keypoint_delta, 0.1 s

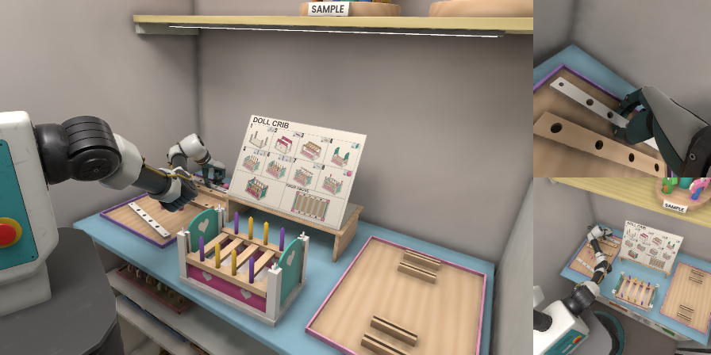R -204 580 1248, 0 100 0, 62 0 79, 21, tips 15 28 125, 24 64 126, 6 64 125, -10 40 66, -21 39 60. Base. Camera 601, 1 40 92, 100 -3 0

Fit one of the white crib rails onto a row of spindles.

R500500500510500512491500488t500501500i499499500m501500500l500500500 B500500500
